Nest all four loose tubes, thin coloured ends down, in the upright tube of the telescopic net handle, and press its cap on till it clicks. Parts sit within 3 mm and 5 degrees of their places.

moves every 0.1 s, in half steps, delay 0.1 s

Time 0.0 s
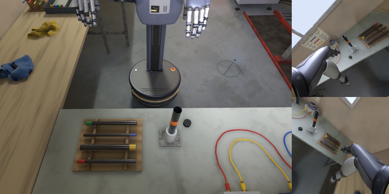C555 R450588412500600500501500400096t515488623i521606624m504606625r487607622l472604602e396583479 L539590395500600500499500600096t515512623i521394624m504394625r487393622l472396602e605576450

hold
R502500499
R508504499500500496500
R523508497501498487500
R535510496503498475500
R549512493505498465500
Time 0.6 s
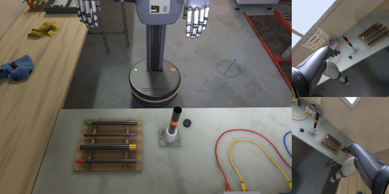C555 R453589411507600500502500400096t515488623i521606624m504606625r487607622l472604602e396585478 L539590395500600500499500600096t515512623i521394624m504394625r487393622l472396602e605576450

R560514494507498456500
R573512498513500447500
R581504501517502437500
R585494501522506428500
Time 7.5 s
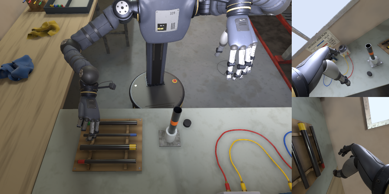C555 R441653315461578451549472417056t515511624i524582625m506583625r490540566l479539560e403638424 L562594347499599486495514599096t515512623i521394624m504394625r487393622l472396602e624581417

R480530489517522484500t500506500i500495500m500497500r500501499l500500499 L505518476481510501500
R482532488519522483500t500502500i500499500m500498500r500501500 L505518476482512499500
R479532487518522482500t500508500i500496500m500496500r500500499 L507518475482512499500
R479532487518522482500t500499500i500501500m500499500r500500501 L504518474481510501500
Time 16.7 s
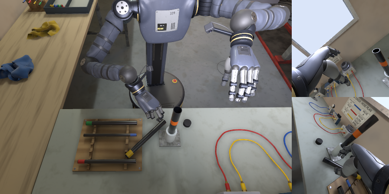C555 R512670342517598487569479431042t515518624i524575625m506575625r490540566l479539560e428658409 L564604330491587451517550585096t515512623i521394624m504394625r487393622l472396602e636598420

R532534498507494491500
R522522500504496494500
R511508500503498497500
hold
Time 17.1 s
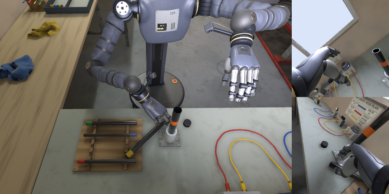C555 R518676342523597492570478433042t515518624i524575625m506575625r490540566l479539560e431661409 L564604330491587451517550585096t515512623i521394624m504394625r487393622l472396602e636598420

hold
hold
hold
R498512501
R498526501497500499500
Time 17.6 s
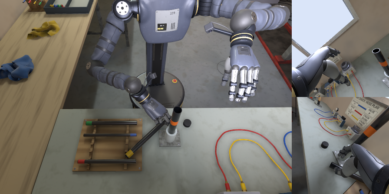C555 R518676342524597493570478433042t515518624i524575625m506575625r490540566l479539560e431661409 L564604330491587451517550585096t515512623i521394624m504394625r487393622l472396602e636598420

R498538501
R498542501499500498500
R500534500499500498500
R500520500
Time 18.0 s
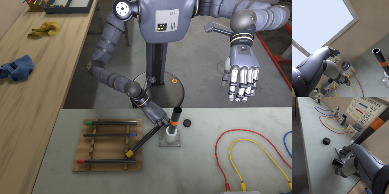C555 R518685342525597492570476433042t515518624i524575625m506575625r490540566l479539560e431664412 L564604330491587451517550585096t515512623i521394624m504394625r487393622l472396602e636598420

R500508500
hold
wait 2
Rt500505500i500495500m500495500
hold
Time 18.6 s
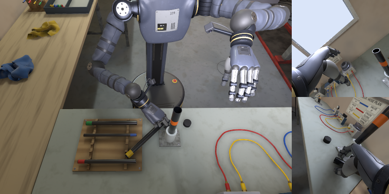C555 R518686342525596491570476433042t515518624i524575625m506575625r490540566l479539560e431665413 L564604330491587451517550585096t515512623i521394624m504394625r487393622l472396602e636598420

Rt500505500i500495500m500495500
Rt500504500i500495500m500495500
Rt500503500i500495500m500495500
Rt500503500i500495500m500495500
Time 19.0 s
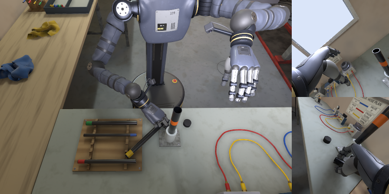C555 R518686342525596491570476433031t515523624i524569626m506569626r490540566l479539560e431665413 L564604330491587451517550585096t515512623i521394624m504394625r487393622l472396602e636598420

Rt500503500i500494500m500494500
Rt500503500i500494500m500495500
Rt500499501i500494500m500499500
Rt500505499i500497499m500497498
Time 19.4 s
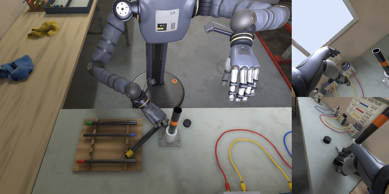C555 R518686342525596491570476433023t515525624i524563626m506563626r490540566l479539560e431665413 L564604330491587451517550585096t515512623i521394624m504394625r487393622l472396602e636598420

Rt501517495i499494497m500493496r500501498l500501498
Rt502527491i498490496m499489495r500500497l501500497
Rt503527490i498488495m499488495l501501497
Rt503526491i498487496m499487495r500500497l501501497
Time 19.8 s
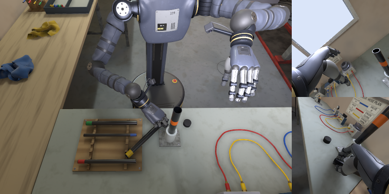C555 R518686342525596491570476433020t515527624i524562625m506562625r490541564l479539558e431665413 L564604330491587451517550585096t515512623i521394624m504394625r487393622l472396602e636598420

Ri498486495r500500497
Rl500500498
Rr500500497l500500498
Rl501498499
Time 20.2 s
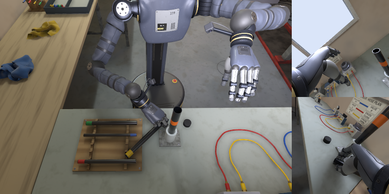C555 R518686342525596491570476433019t515528624i524561625m506562625r491540560l479540554e431665413 L564604330491587451517550585096t515512623i521394624m504394625r487393622l472396602e636598420

hold
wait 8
R500492500
R498480501
R497462503
